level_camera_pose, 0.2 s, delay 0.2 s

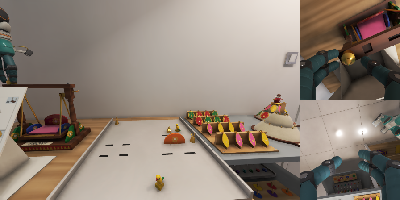R 466 -43 -207, 0 100 2, -100 0 9, 29, tips 0 -24 145, 12 23 146, -12 23 147. L -576 -3 422, 0 100 0, 91 0 -41, 38, tips 0 28 146, 12 -28 147, -12 -27 146. Base. Head 46 11. Camera 285, 0 20 98, 100 0 0
R617489198500600502400500509029t500500500i500500500m500500500 L356499356500600500591500459038t500500500i500500500m500500500 B500500500 E500500

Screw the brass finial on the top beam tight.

R617489198500600502400500509030 L356500356500600500600500495038 E499500
